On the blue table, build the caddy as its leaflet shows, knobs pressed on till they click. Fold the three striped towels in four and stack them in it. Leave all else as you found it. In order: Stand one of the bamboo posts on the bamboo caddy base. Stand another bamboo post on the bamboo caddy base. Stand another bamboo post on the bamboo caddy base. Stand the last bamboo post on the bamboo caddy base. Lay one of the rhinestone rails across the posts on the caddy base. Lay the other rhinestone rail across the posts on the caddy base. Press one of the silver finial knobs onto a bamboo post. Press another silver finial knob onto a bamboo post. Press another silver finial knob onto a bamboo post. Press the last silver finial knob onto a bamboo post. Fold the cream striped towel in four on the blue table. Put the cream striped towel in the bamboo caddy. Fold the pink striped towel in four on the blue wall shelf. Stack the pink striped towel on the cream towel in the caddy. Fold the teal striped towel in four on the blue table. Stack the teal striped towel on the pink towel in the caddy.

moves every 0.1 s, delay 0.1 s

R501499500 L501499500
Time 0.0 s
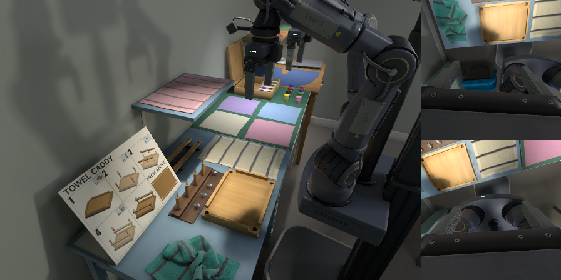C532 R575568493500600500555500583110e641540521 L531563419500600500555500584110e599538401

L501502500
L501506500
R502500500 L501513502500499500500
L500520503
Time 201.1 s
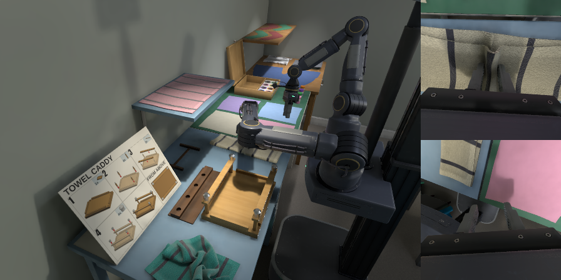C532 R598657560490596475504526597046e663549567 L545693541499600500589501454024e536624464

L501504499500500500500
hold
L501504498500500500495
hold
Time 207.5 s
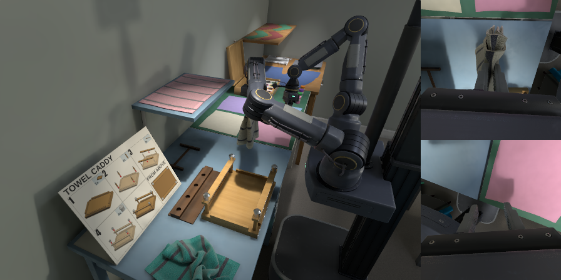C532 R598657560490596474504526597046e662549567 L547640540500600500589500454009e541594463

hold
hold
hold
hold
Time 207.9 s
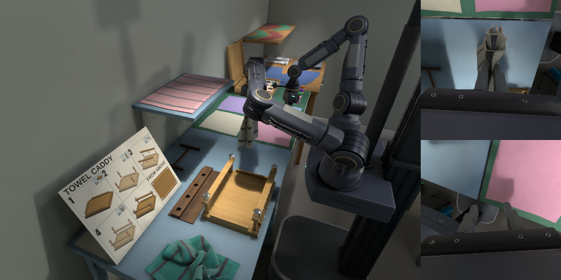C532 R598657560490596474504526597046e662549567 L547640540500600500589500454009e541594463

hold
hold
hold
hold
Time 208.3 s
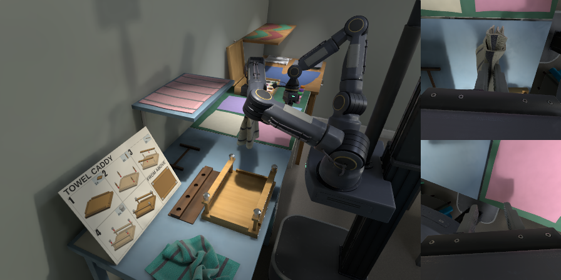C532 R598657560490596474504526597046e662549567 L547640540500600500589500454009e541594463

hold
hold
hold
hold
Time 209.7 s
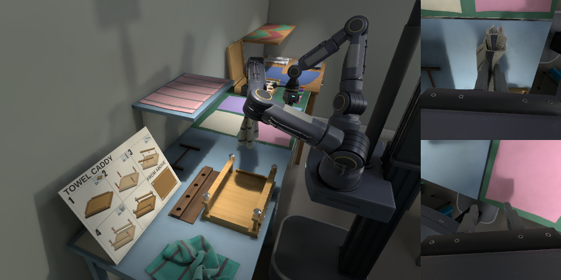C532 R598657560490596474504526597046e662549567 L547640540500600500589500455009e541594463

L502499493500493500500
L502499492500490500500
L502499490500488500500
L502498488500486500500
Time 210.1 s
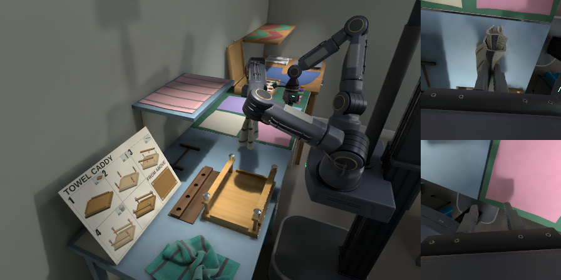C532 R598657560490596474504526596046e662549567 L548640537499600500593500463009e540593461

L503498487500485500500
L503499487500483500500e497498489
L503499486500482500500e497498489
L503499485500482500500e497497487
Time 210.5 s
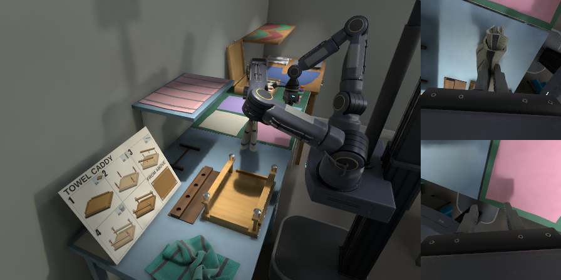C532 R598657560490596474504526596046e662549567 L549639532499600500599501484009e539591456

L503499485500482499500
L503498485500482499500
L503498484500482500500
L503499485500483500500
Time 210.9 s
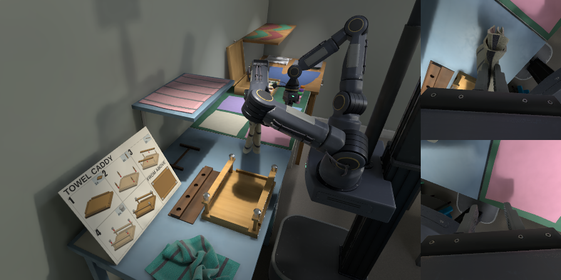C532 R598657560490596474504526596046e662549568 L550639526500600500599500511009e538589450

L502499485500482500500
L502499486500484500500e499498488
L502499486500484500500
L502500486500484500500
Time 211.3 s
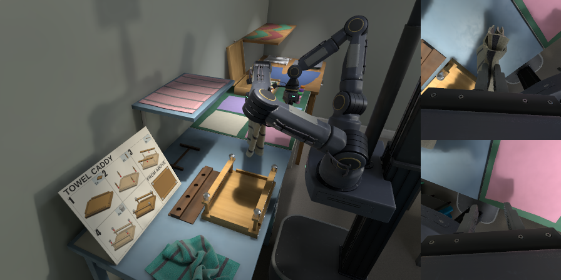C532 R598657560490596474504526596046e662549568 L551639520500600500594500534009e538586444

L502499486500482500500
L503500486500482500500
L503500485500481500500
L503501485500481500500e502495486
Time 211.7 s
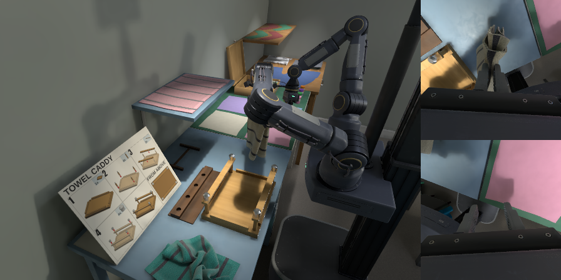C532 R598657560490596475504526597046e662549568 L552639515500600500583500556009e539583438

L502500485500480500500e502496486
L502501485500481500500
L502501484500482500500
L501501484500484500500
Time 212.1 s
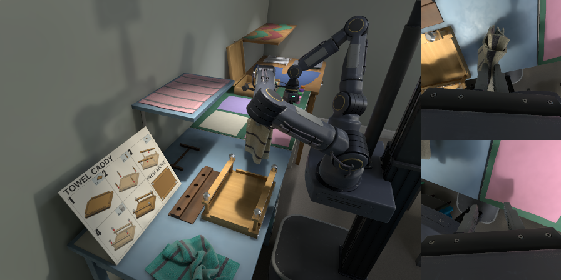C532 R598657560490596474504526596046e662549567 L553640509500600500564500577009e540581432

L500501484500485500500
L499501484500487500500
L498501483500489500500e502498484
L496501483500493500500
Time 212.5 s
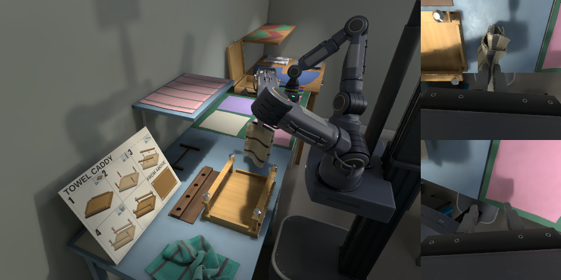C532 R598657560490596475504526597046e662549567 L552641502500600500546500589009e543577425

L494502483500496500500
L494502482
L493502480
L491502479501499499500
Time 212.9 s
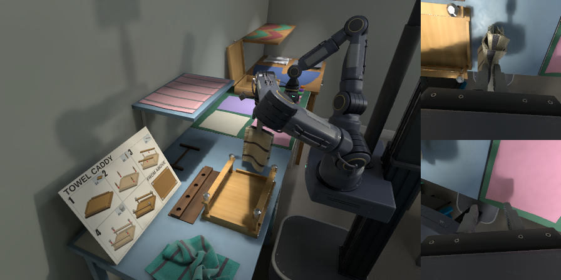C532 R598657560490596475504526597046e662549568 L550642495500600500540500591009e544577417

L490502478e505504475
L490502476501499499500e506505474
L491503477502499500500e507503474
L491503478502499500500e508503476
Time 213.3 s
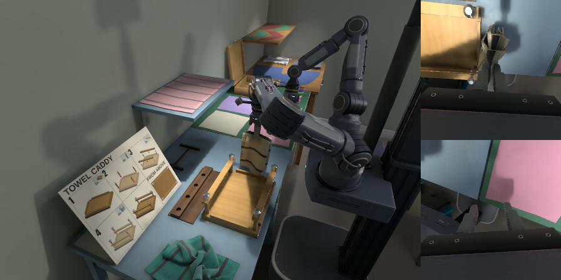C532 R598657560490596474504526596046e662549567 L546643485501600501540498592009e547578407

L492504479502499499500
L492505481503499498500
L492506481504500498500
L492507482504500498500
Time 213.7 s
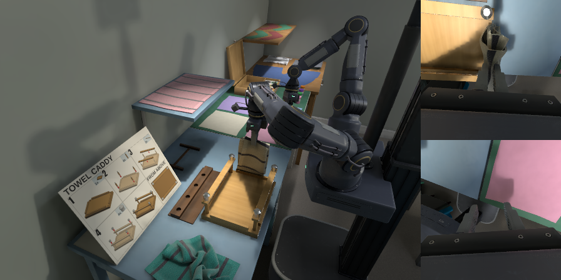C532 R598657560490596475504526597046e662549567 L542645477502600505540495592009e550579397

L493507482505499498500
L494507483505499498500e508512477
L494508483506500498500
L493510484506500498500
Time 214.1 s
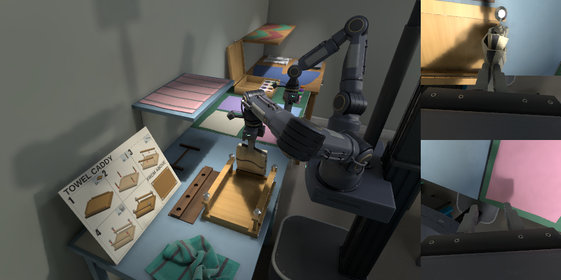C532 R598657560490596475504526597046e662549567 L539648469505599511539488591009e554583387

L494511485506500497500
L495512486507500497500
L495512486507500497500
L495513487507500497500e507522481
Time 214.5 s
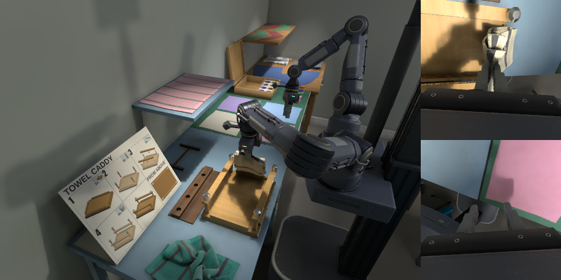C532 R597657560490596475504526597046e662549568 L536653463508598520539479589009e558589378

L495514487507500497500e507524482
L495513487508499497500
L494513486508499497500
L494513486508500496500
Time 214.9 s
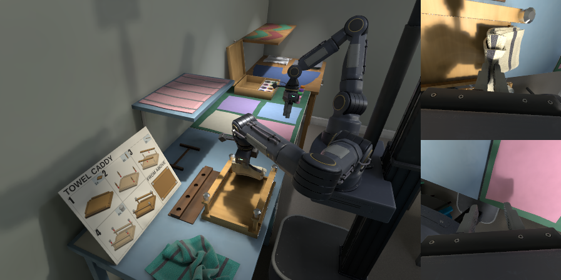C532 R597657560490596475504526597046e662549568 L534659457512595529538468587009e562598370

L495513486508500496500
L495512486508500496500
L495512486508500497500
L494513485508500497500e510527489
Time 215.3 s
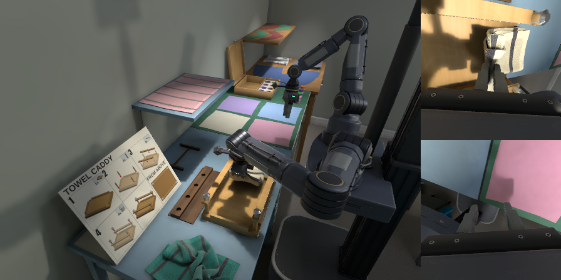C532 R597657560490596475504526597046e662549568 L531665451517590540536456583009e566607364

L495512487508500497500
L497507492
L500502497502500499500
L501499500
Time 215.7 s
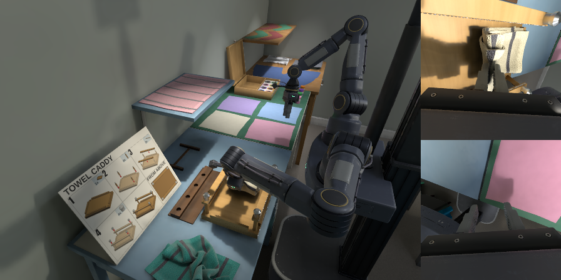C532 R597657560490596475504526597046e662549568 L528670445520585549534447578009e570616360

hold
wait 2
L502499501
L502499502
hold
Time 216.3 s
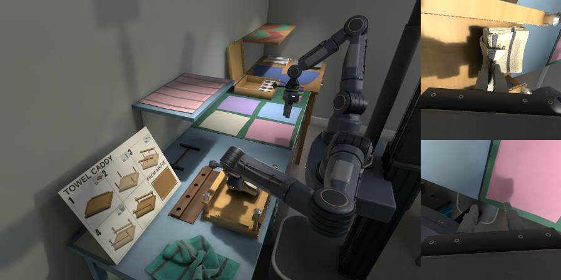C532 R597657560490596475504526597046e662549568 L528670445521585549534447578009e570616360

hold
hold
L499504495504500498500
L496509489507500497500
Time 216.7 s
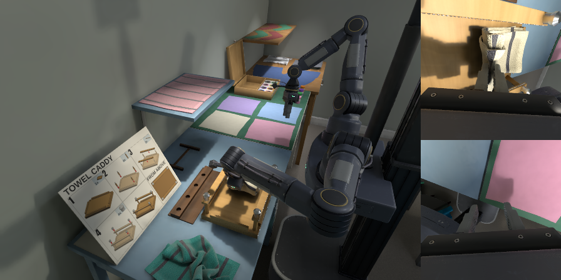C532 R597657560490596475504526597046e662549568 L529670446521585549534447577009e570616361

L495511486508500497500
L495510487507500497500
L495510487506500497500
L495511487505500497500
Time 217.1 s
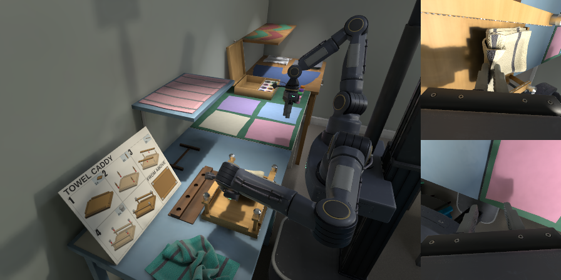C532 R597657560490596475504526597046e662549568 L526675440525578557531437571009e573623359

L495510487506500498500e504517499
L495510486506500498500e503518500
L494510486506500498500e504518500
L495509487505500498500
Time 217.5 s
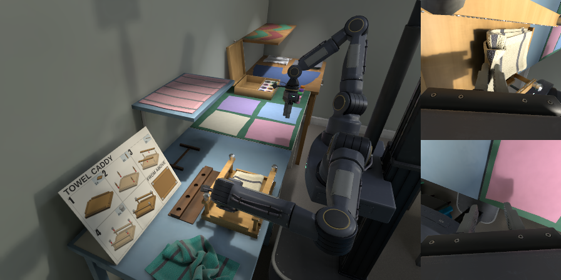C532 R597657560490596475504526597046e662549568 L523680434527572563529431566009e575630358

L496508489504500498500
R501500500 L497507491504500498500
L498504494
L499502495502500499500
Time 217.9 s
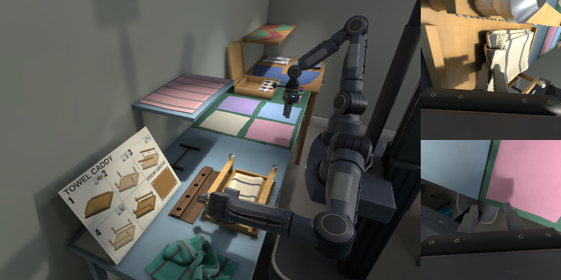C532 R597657560490596475504526597046e662549568 L521683430529568568527426562009e575635359

hold
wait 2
L501500500
hold
hold
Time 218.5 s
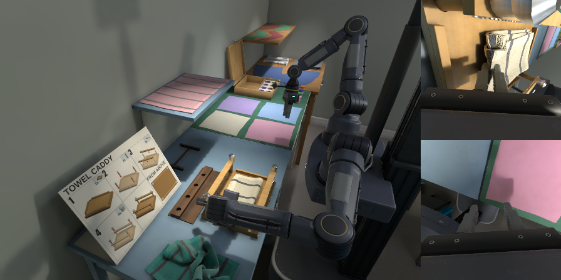C532 R597657560490596475504526597046e662549568 L521684429530567568527426561009e575635359

hold
L501499501500500500507
hold
L501498500500500500510
L501498500500500500508
L501497500501500500516
